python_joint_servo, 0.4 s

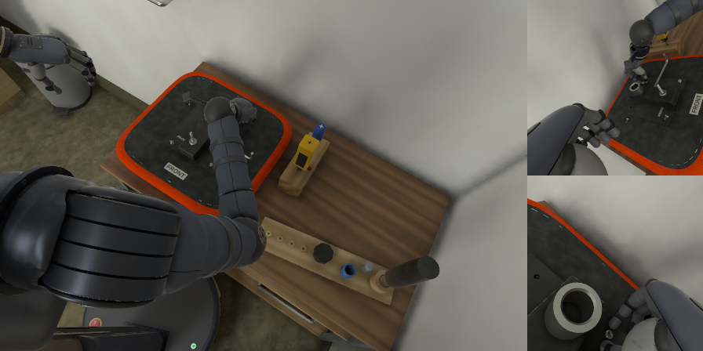R joints 15 20 -26 88 -1 -65 44, 560 -222 85, 0 0 -100, 97 -26 0, 7, tips 15 31 124, 15 62 125, 6 44 71, -10 41 63, -21 40 57. L joints 21 39 -23 125 60 -77 -11, 441 132 300, 6 -9 -99, -54 84 -10, 61, tips 15 -9 125, 21 -85 126, 4 -85 125, -12 -86 122, -27 -88 109. Torso joints 839. Base. Camera 22 -361 902, 43 3 -90, 19 -98 6
right.servo_j([0.261, 0.344, -0.456, 1.537, -0.010, -1.136, 0.762])
right.gripper.move(0.007)
right.move_thumb(0.015, 0.031, 0.124)
right.move_index(0.015, 0.062, 0.125)
right.move_middle(0.006, 0.044, 0.071)
right.move_ring(-0.010, 0.041, 0.063)
right.move_little(-0.021, 0.040, 0.057)
left.servo_j([0.359, 0.684, -0.407, 2.185, 1.048, -1.348, -0.194])
left.gripper.move(0.061)
left.move_thumb(0.015, -0.009, 0.125)
left.move_index(0.021, -0.085, 0.126)
left.move_middle(0.004, -0.085, 0.125)
left.move_ring(-0.012, -0.086, 0.122)
left.move_little(-0.027, -0.088, 0.109)
torso.move(0.839)
base.move(0.000, 0.000, 0.000)

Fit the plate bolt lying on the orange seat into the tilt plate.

right.servo_j([0.282, 0.364, -0.431, 1.659, 0.029, -1.267, 0.731])
right.gripper.move(0.009)
right.move_thumb(0.015, 0.029, 0.125)
right.move_index(0.015, 0.064, 0.126)
right.move_middle(0.006, 0.044, 0.073)
right.move_ring(-0.010, 0.041, 0.065)
right.move_little(-0.021, 0.040, 0.058)
left.servo_j([0.360, 0.684, -0.407, 2.185, 1.049, -1.348, -0.194])
left.move_index(0.021, -0.086, 0.126)
